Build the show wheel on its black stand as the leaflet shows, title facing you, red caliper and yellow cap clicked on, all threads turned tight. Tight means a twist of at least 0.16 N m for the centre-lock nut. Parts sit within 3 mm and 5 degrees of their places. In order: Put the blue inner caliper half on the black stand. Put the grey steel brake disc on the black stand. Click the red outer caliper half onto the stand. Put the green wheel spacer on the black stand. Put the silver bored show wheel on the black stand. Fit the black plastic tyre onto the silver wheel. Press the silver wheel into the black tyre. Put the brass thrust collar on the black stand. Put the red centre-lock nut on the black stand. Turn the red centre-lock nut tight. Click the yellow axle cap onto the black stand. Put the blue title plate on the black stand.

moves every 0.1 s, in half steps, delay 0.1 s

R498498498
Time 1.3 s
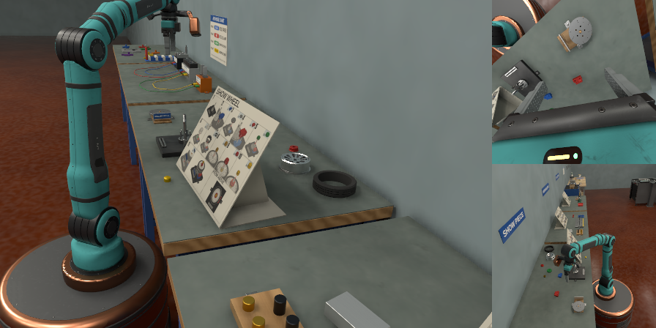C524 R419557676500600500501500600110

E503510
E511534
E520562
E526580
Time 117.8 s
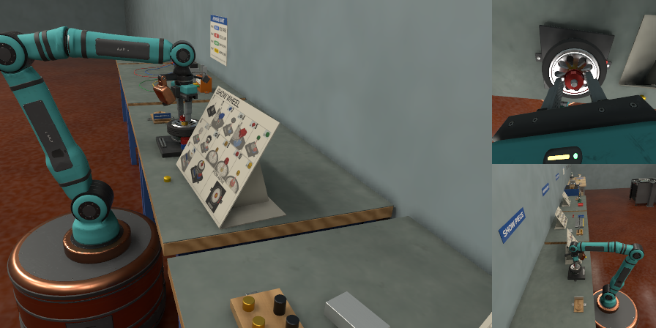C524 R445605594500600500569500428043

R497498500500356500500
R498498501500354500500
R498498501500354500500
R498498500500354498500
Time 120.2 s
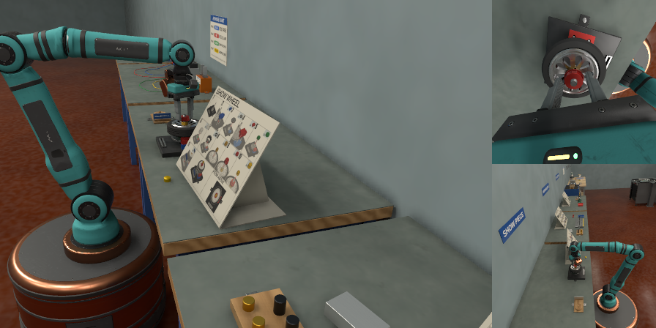C524 R445605594500600500436500423043

R498498501500474500500
hold
hold
R498500501500528500500
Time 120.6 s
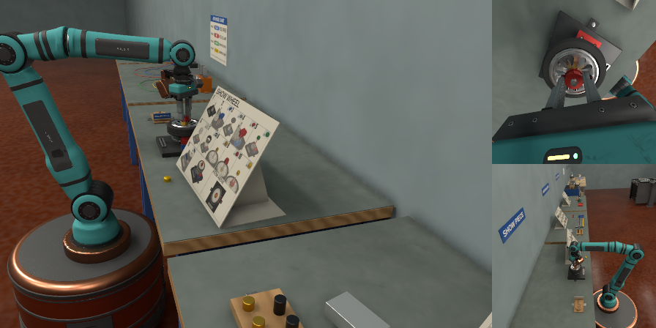C524 R445605594500600500450500414032

R498500501500574500500
R498500501500614500500
R498500501500638500500
R499500501501646499500
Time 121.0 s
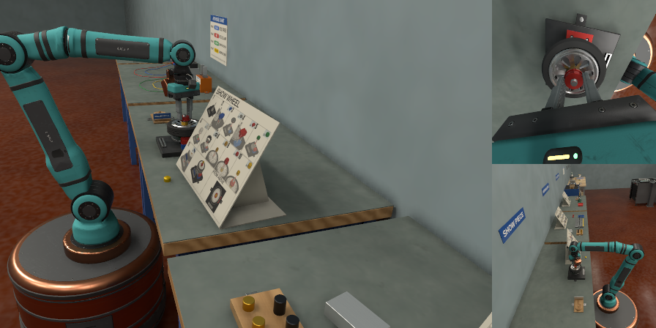C524 R445605594500600500420500440032

R499500502501648498500
R499500502501650498500
R498500502500650500500
R498500500500650498500
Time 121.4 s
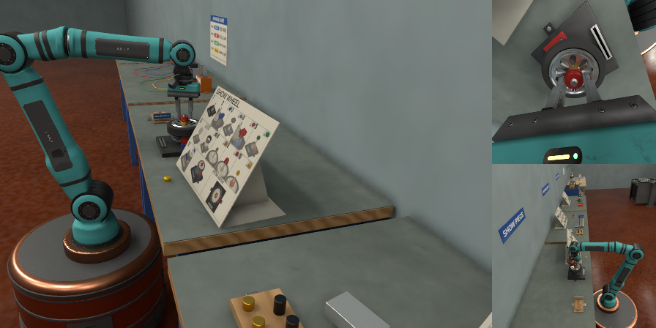C524 R445605594500600500402500518032

R498500501499650498500
R498500501499650498500
R498500501500650500500
R499500502500650500500
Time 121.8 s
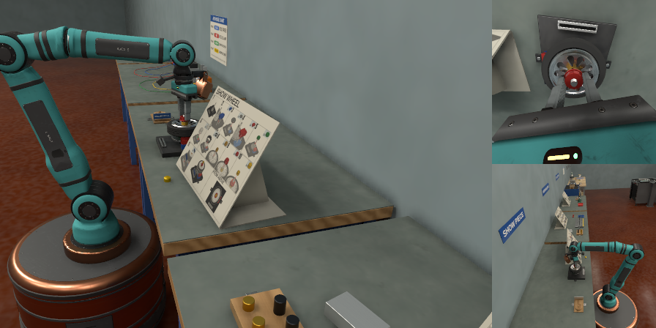C524 R445605594500600500447500585032

R499500502500650500500
R498500501500650500500
R498500502500650500500
R498500500500650500500
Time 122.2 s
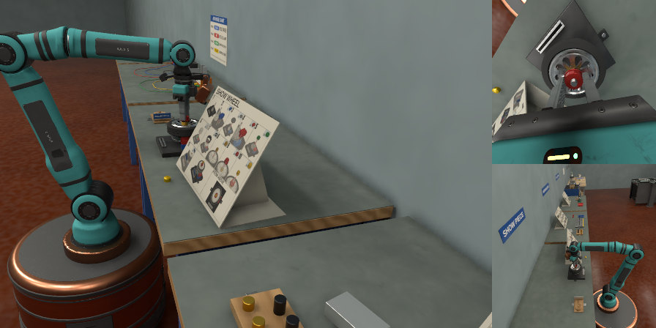C524 R445605594500600500527500596032

R498500501500650500500
R498500501500650500500
R499500501500648500500
R499500502500648500500
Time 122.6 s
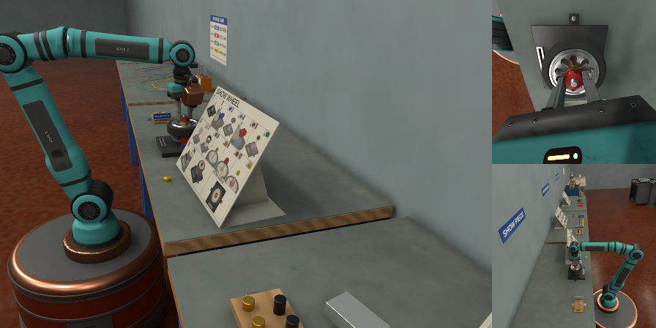C524 R445605594500600500589500545032

R499500502500650500500
R498500502500650500500
R498500502500650500500
R499500502500650500500
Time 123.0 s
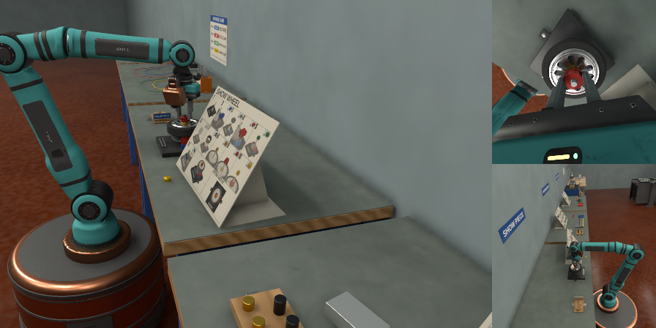C524 R445605594500600500589500455032

R498500501500628500500
R498500501500586500500
hold
hold
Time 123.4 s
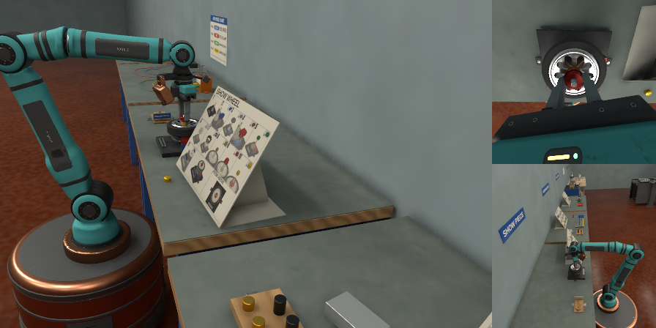C524 R445605594500600500553500415032

hold
hold
R499500502500500500511
hold
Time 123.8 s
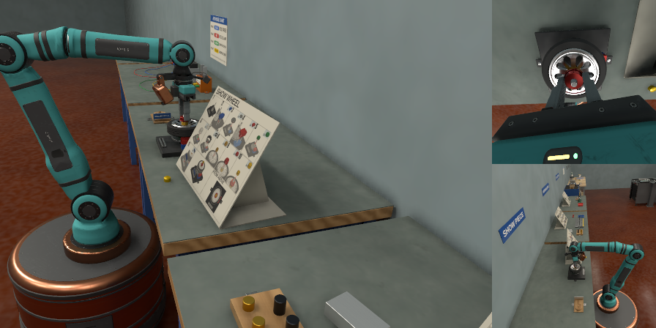C524 R445605594500600500550500413032

hold
hold
R497496501500496500500
R497496501500458500500
R497498501500414500500
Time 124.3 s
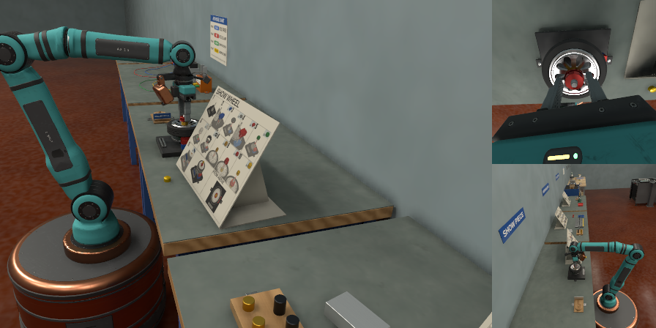C524 R445605594500600500551500414043

R497498501500378500500
R499498502500360500500
R498498501500354500500
R498498501500352500500
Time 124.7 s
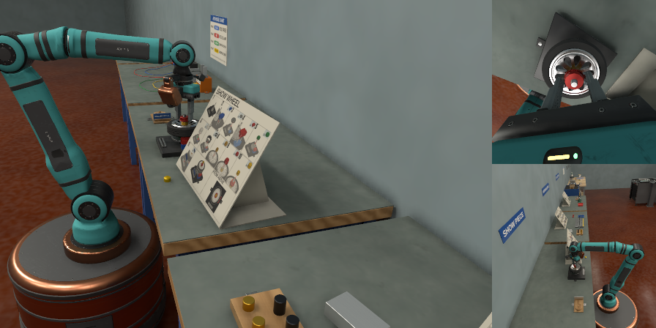C524 R445605594500600500596500471043

R498498501500352500500
R498498500500352498500
R498498500500352498500
R498498499501352498500
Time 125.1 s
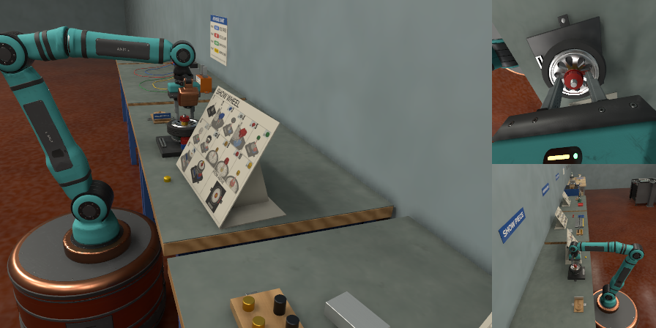C524 R445605594500600500591500542043

R497498501500352500500
R499498501500352500500
R498498501500352500500
R498498501500352500500
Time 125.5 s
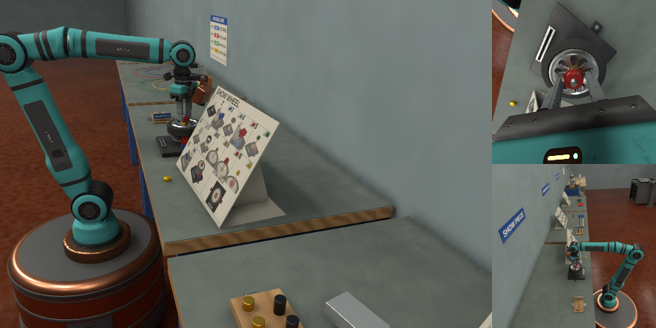C524 R445605594500600500531500595043

R498498500500352498500
R498500500500352498500
R498500500500352500500
R497498501500352500500
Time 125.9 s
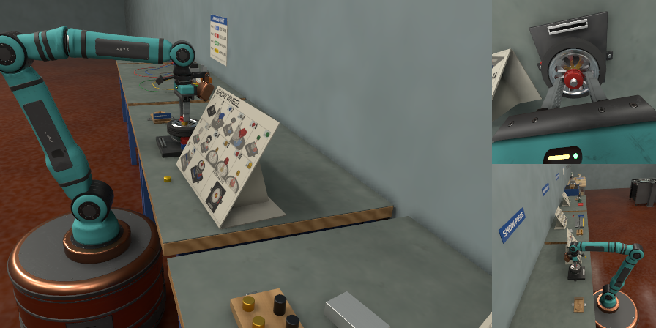C524 R445605594500600500443500582043

R499498502500352500500
R499498501500352500500
R498498501500352500500
R498498501500352500500
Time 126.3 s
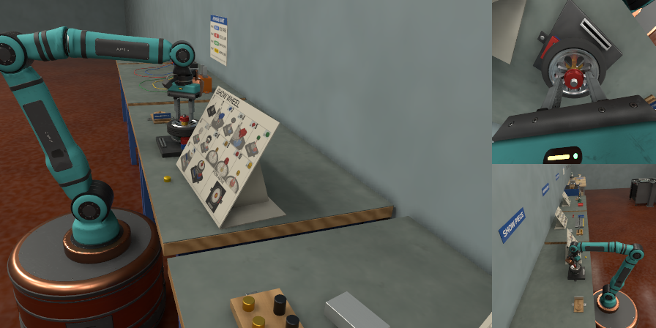C524 R445605594500600500403500524043

R498498500500352500500
R498498500500354500500
R498498499500354500500
R497498501499378502500
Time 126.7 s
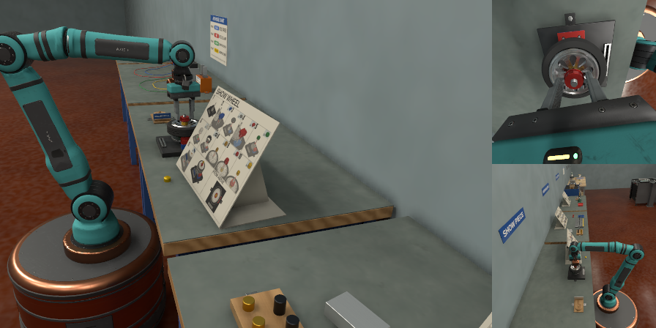C524 R445605594500600500416501446043

R499498502499410502478
R498498501498448501500
hold
hold
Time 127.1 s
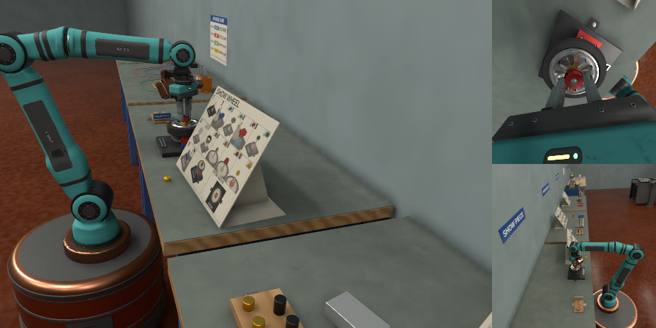C524 R445605594500600500453500412032

R498498501499500498500
R498498501499534498500
R498500501500578500500
R498500501500620500500
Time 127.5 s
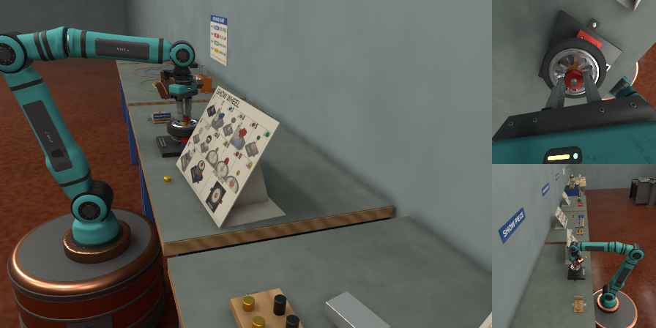C524 R445605594500600500441500419032

R498500501500640500500
R499500501500648500500
R499500502500650500500
R499500502500650500500
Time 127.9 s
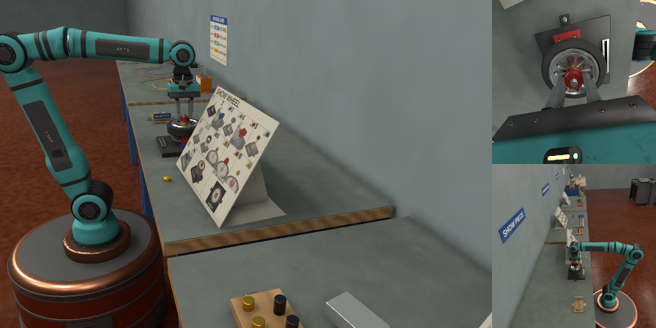C524 R445605594500600500401500486032

R498500500500650500500
R498500500500650500500
R498500501500652500500
R498500501500652500500
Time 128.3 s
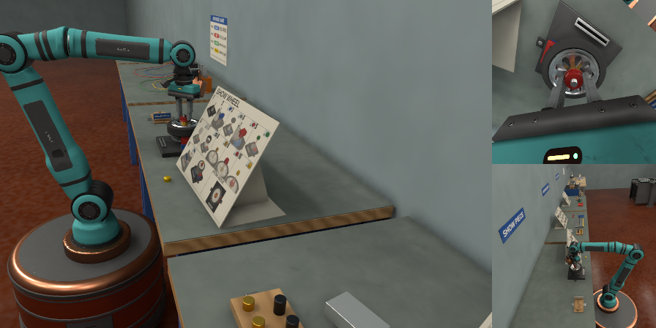C524 R445605594500600500423500564032

R498500501500652500500
R499500502500650500500
R497500501501650498500
R498500501500650498500
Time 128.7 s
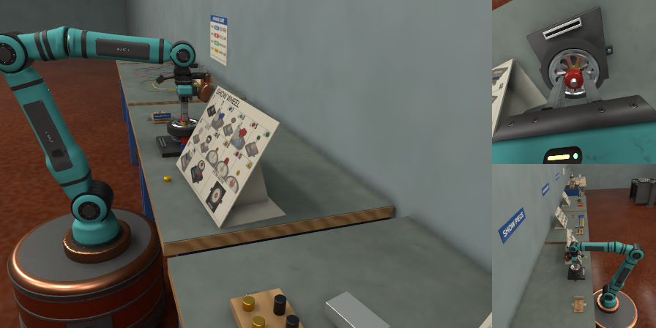C524 R445605594500600500485500599032

R498500502500652498500
R498500500500652500500
R498500501500652500500
R498500501500650500500
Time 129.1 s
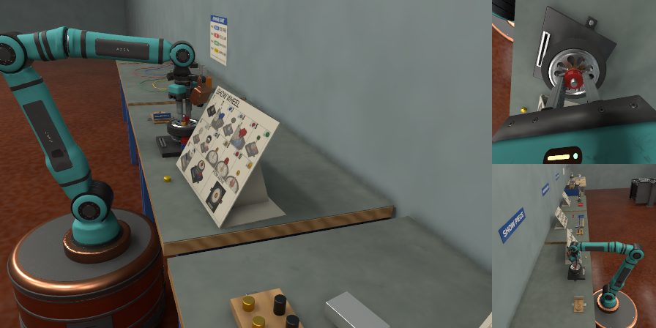C524 R445605594500600500564500577032

R499500501500650500500
R499500502500650500500
R499500502500652500500
R498500502500652500500
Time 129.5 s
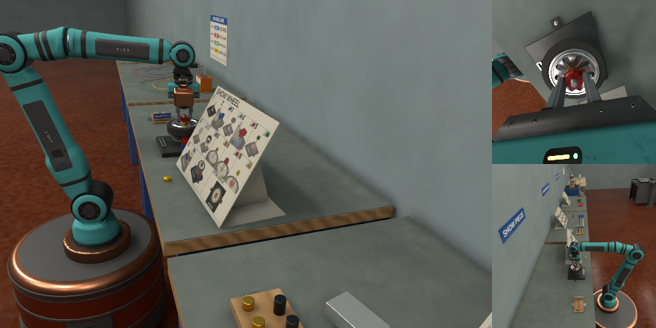C524 R445605594500600500600500494032

R498500502500652500500
R499500502500650500500
R498500501500626500500
R498498501500582500500
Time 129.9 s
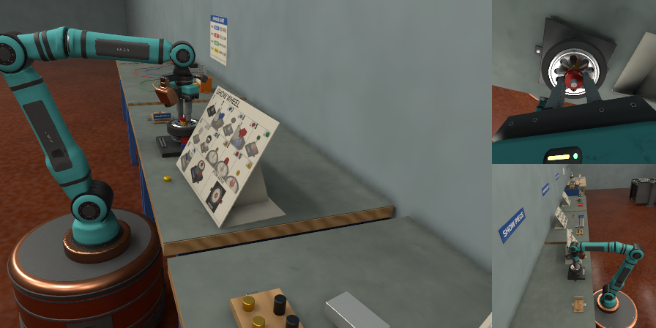C524 R445605594500600500570500429032

hold
hold
hold
hold
